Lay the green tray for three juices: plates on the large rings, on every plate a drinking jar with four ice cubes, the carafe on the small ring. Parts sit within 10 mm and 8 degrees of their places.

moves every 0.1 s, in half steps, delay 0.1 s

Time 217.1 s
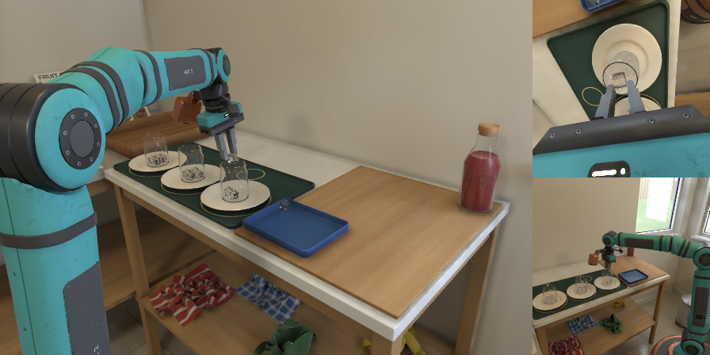C524 R472594496512599509430515430021

R512566498
R510566499
R506562500
R506558500
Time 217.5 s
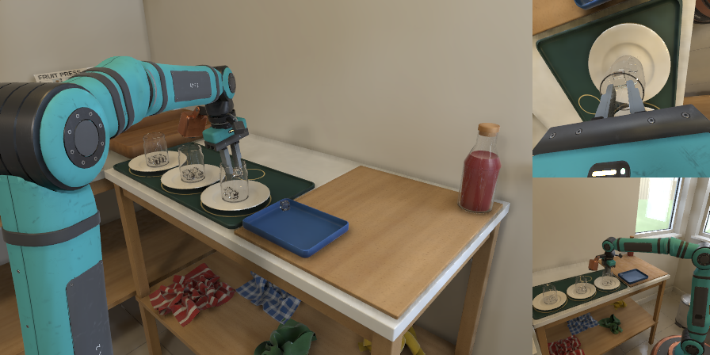C524 R475605497512599509430515430021

R504548501497500503500
R501538497496500506500
R499522496492500509500
R496512495492500509500
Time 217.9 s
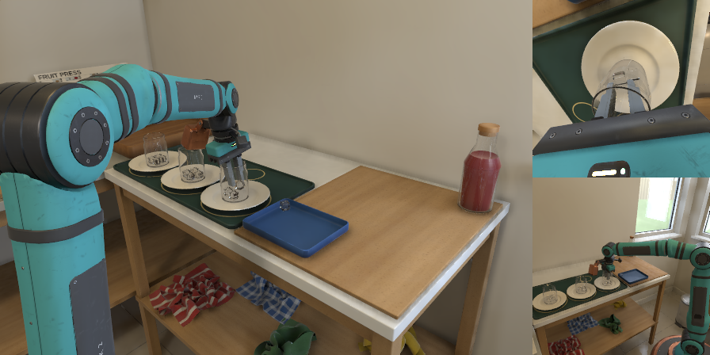C524 R475614497511599508430513430021

R501502497498500501500
R504498501506500494500
R505496503510500491500
hold
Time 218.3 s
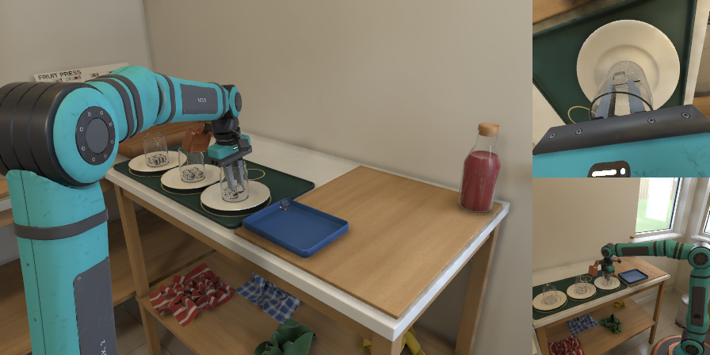C524 R475616497509599506430511430021

R502498499
hold
hold
hold
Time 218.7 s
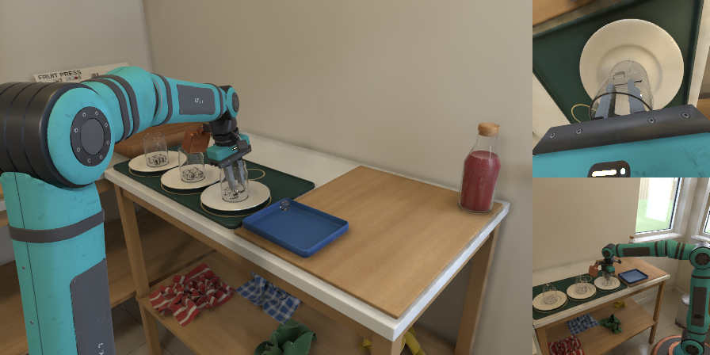C524 R476616497512599509430515430021

R499496498500500500510
hold
R499496498500500500497
hold
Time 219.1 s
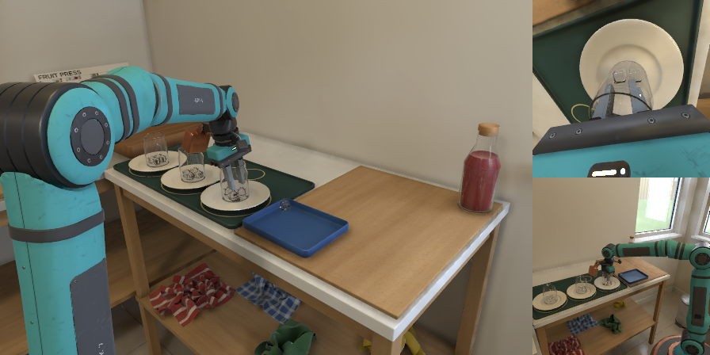C524 R476615497512599509430515430026

hold
hold
hold
R499476496
R496450493500500500494
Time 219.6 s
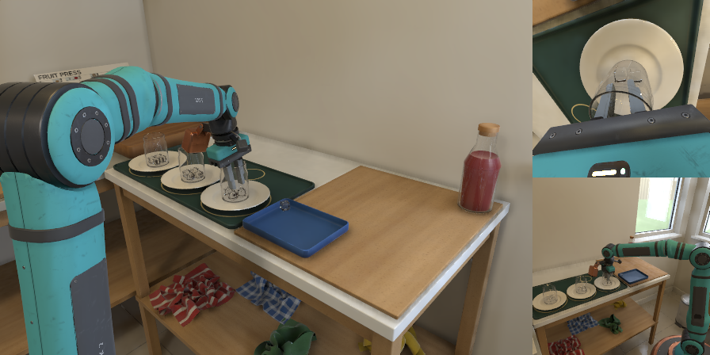C524 R476615497512599509430515430022

R493422492
R494406489
R511400482501506502500
R533404472499512504500
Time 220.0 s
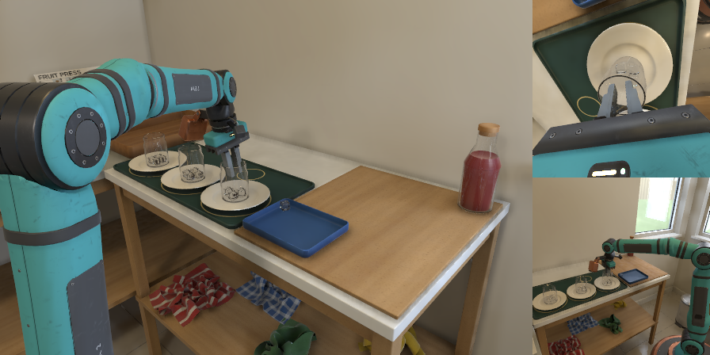C524 R475604497512599509430515430016

R565428453498522507500
R592458440495530510500
R607484429494536513500
R614502424494538513514
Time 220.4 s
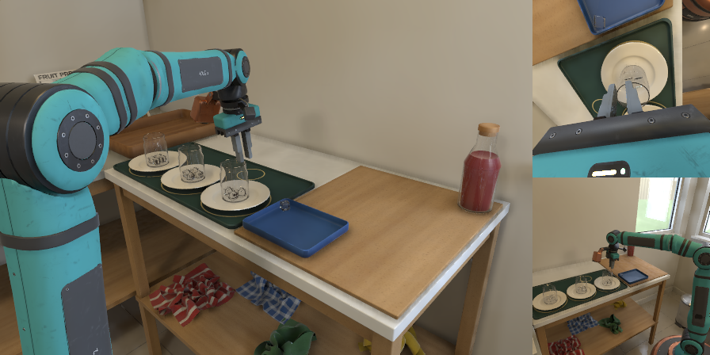C524 R484594490509599506422511439016

R608524426494540513500
R600548431493538511500
R577568447495532510500
R555576461496524506500
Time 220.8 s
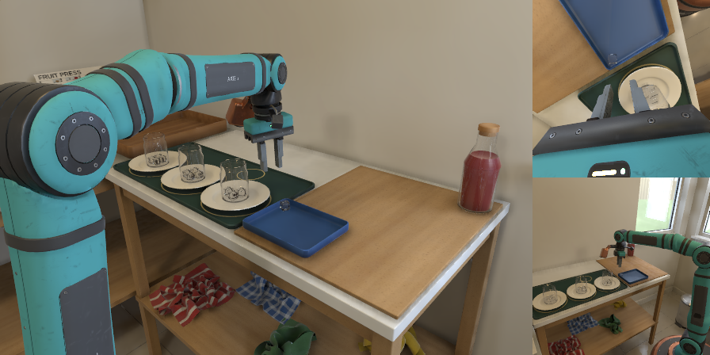C524 R501598479502600502410503456030

R530566477497514503500
R515550487498508501500
R506532494
R503518495
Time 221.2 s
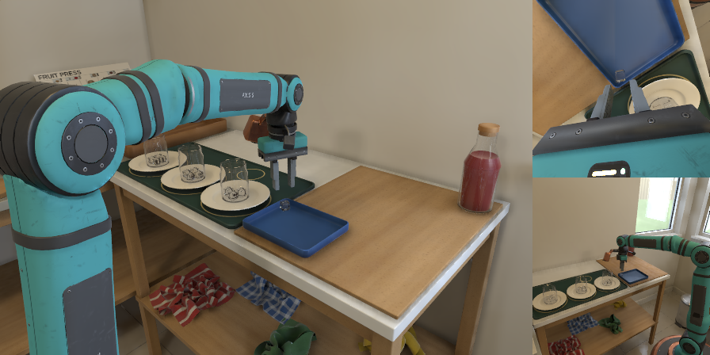C524 R507608475500600500407500464030

R499508498
hold
hold
hold
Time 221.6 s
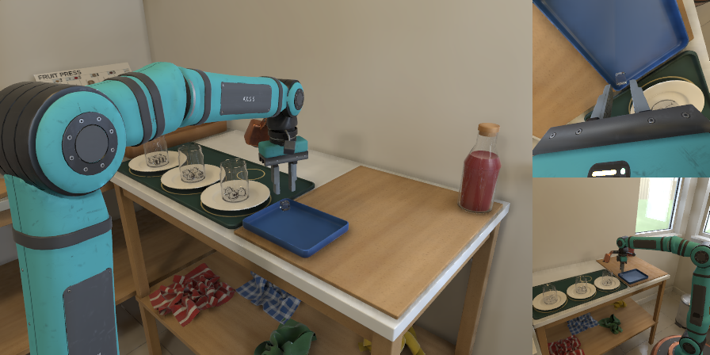C524 R507610475500600500407500464030

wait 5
R499516498
R499532498500502500500
R500544500
R499540498
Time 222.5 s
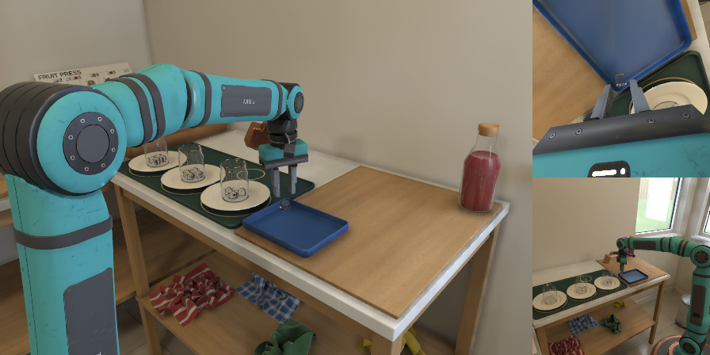C524 R507613475500600500406500465030

R497526497500502500500
R494512496
R491504492
R489500493
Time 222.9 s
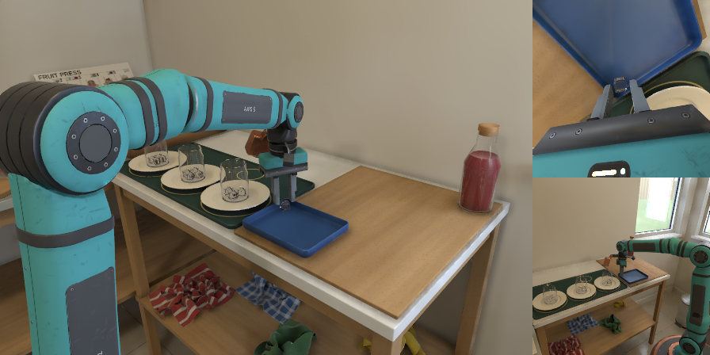C524 R507618475500600500406500466030

R489498491
R489498493
R492498494
hold
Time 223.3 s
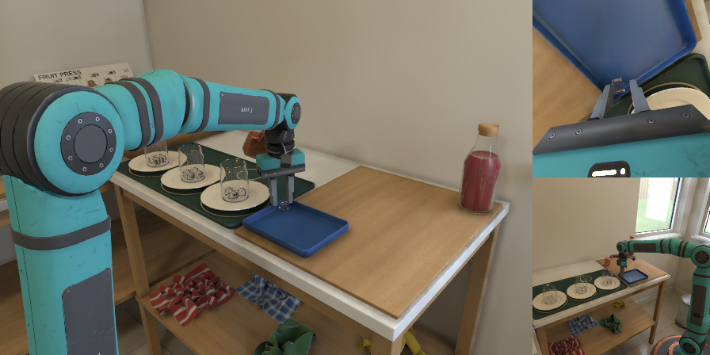C524 R505618474500600500406500466030

hold
hold
R499478498
R502460499
R502452499
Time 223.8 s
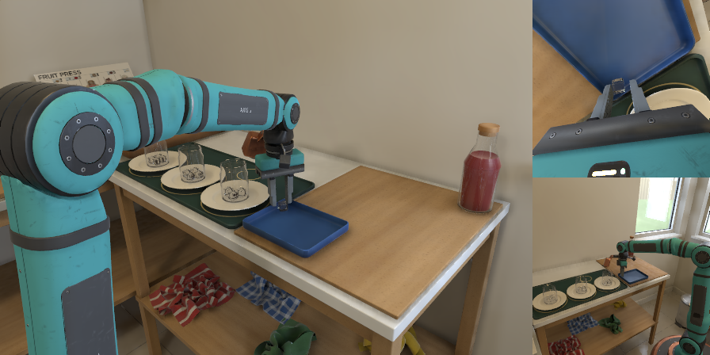C524 R505618474500600500406500466030

R504458499
R504472499
R502482499
hold
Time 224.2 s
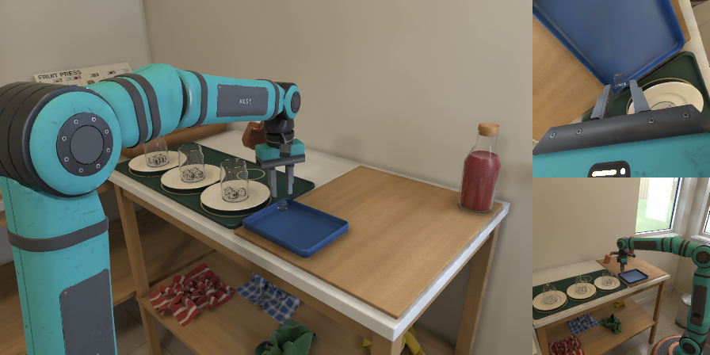C524 R505611474500600500406500466030

hold
hold
R502514499500498500500
R502532499
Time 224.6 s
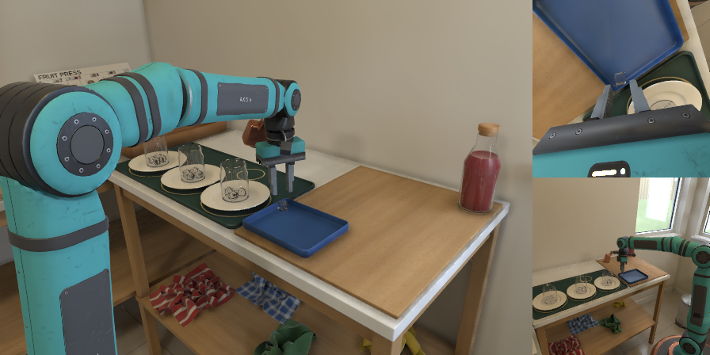C524 R505610474500600500406500466030

R503544501500496500500
R503542501
R505526503
R509512501502498499500
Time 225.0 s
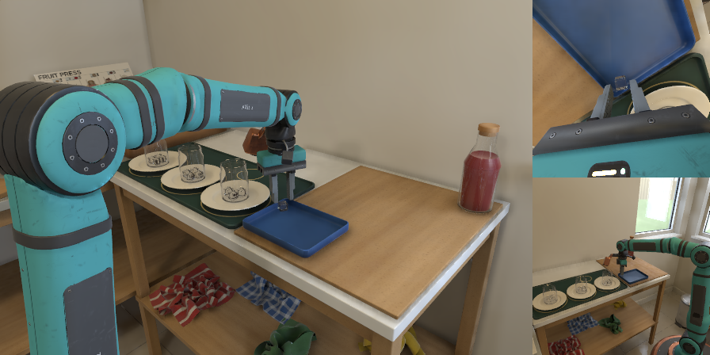C524 R506617475500600500407500464030

R513502502
R516498503
hold
R507498502
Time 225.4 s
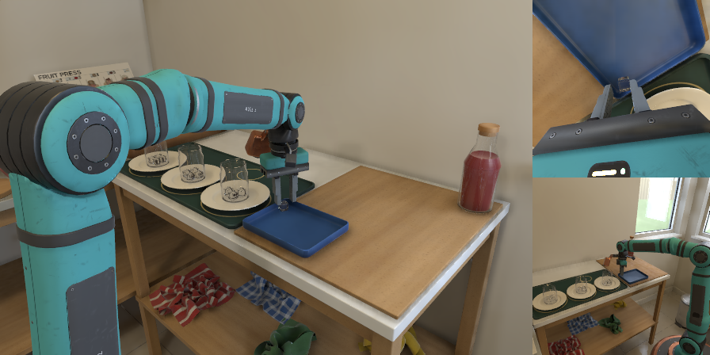C524 R508618475500600500407500464030

hold
hold
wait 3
R498478494496500499495
R499460490491500497496
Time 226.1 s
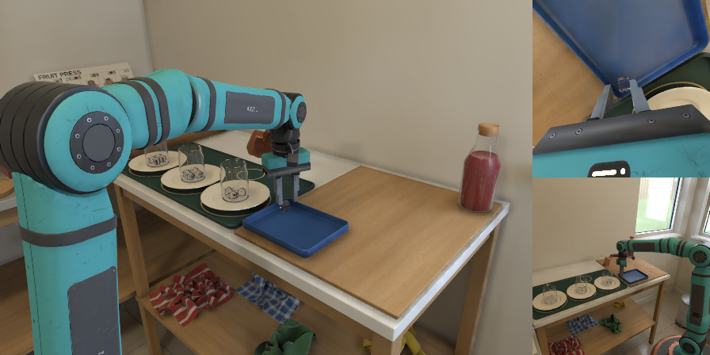C524 R508618476500600500407501464030

R499454484485500494500
R498460482483500493500
R499474484485500494500
R500482487488500496500
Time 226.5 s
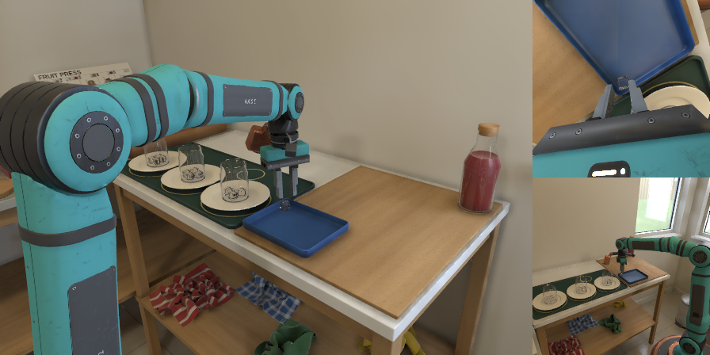C524 R508613474503600494407500463026

R499490492
R498494494
R499496496497500499500
hold
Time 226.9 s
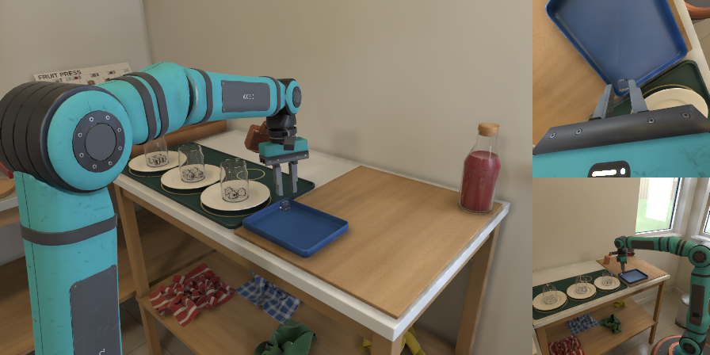C524 R508611473505599489407500463026

hold
hold
R496498506509500503504
R493498511517502507500
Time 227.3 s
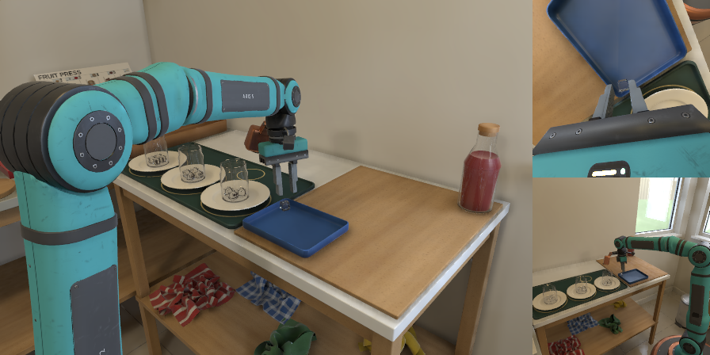C524 R508610473505599488407500463026

R492498513520502508500
R493496511517502507500
R494496508512500504500
hold
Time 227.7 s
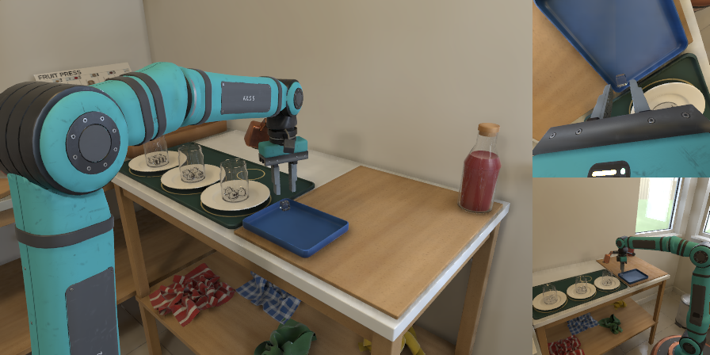C524 R507611475501600497407500464030

R498498501504500501500
hold
hold
hold
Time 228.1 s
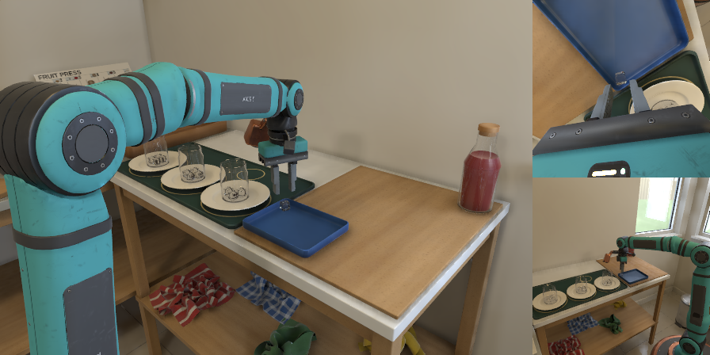C524 R507611475500600500407500464030

R499514498
R499532498
R501542497500498500500
R499542498
R497528497
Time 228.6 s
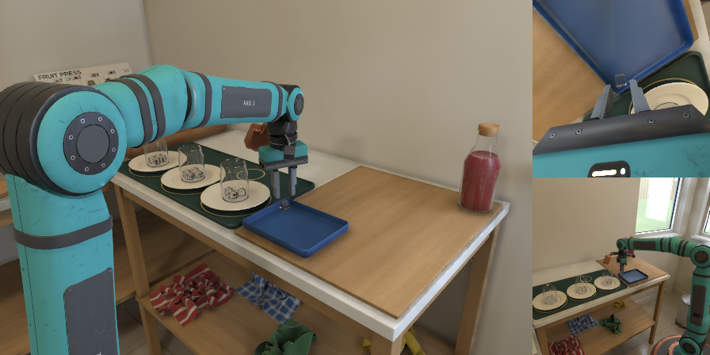C524 R507614475500600500407500464030

R494514496
R491504492
R489498491
R489498491
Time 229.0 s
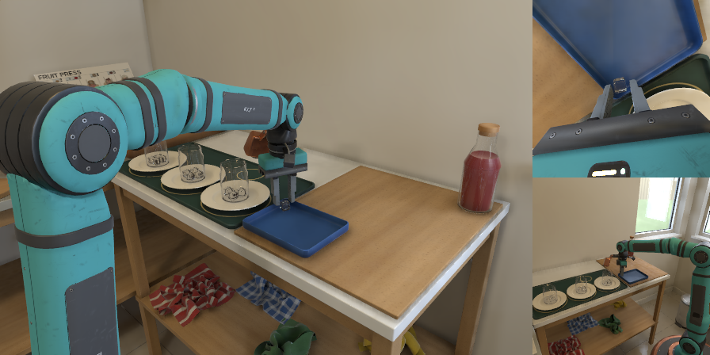C524 R506618475500600500407500463030

R489496493
R492498494
hold
hold
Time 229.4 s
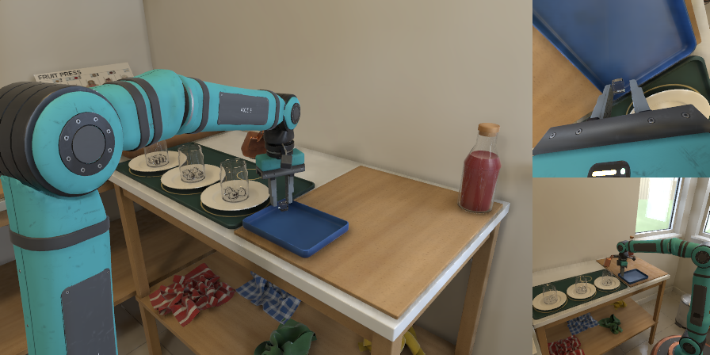C524 R505618474500600500407500463030

hold
hold
R499488490500510500505
R498478482500520500512
R497466472500532500500
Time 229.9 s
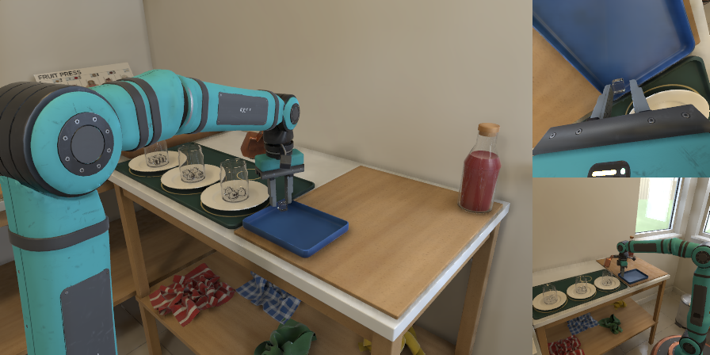C524 R504618474500600500407500464036

R495460466500542500508
R494456462500546500500
R494454462500548500508
R493454460500548500500
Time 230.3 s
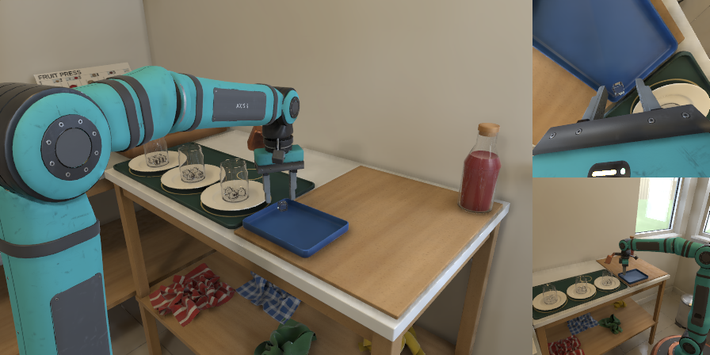C524 R504613469500600500401500483050

R493454460500550500508
R493452460500550500500
R495454460500550500507
R495454460500548500500
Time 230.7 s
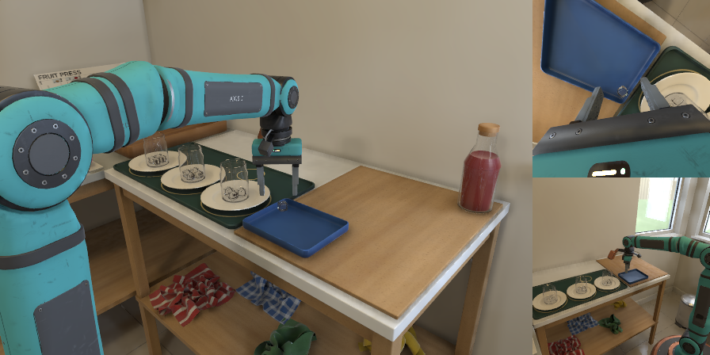C524 R503606463500600500401500510066

R495454460500548500508
R493454460500548500500
R493454460500550500508
R493452460500550500500
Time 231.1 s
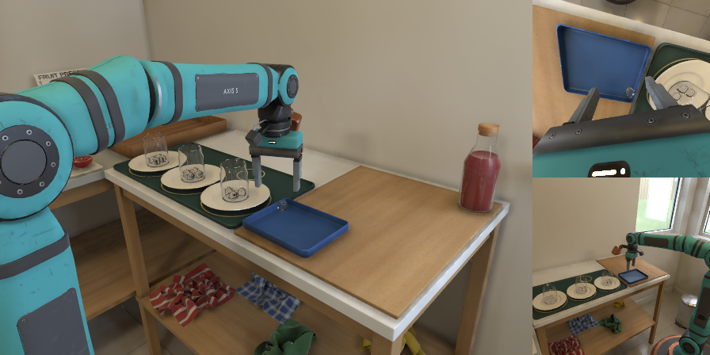C524 R502599457500600500407500536081

R494454462500548500507
R495458466500542500500
R496464470500536500500
R496474476500528500500
